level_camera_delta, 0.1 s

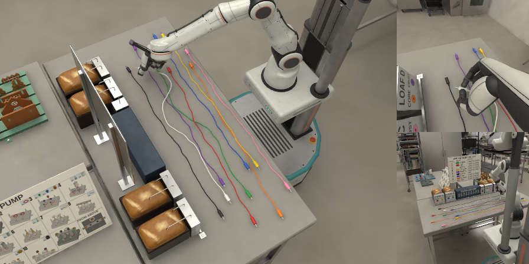R -202 1526 1216, -44 89 -15, 20 25 95, 0, tips 24 53 154, 27 80 156, 9 65 89, -14 61 80, -31 60 72. Base. Camera 1583, 3 86 51, 100 -4 0

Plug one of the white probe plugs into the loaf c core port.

R507499481494483502500t503515493i502486493m500500500r500501500l501500500 B500500500
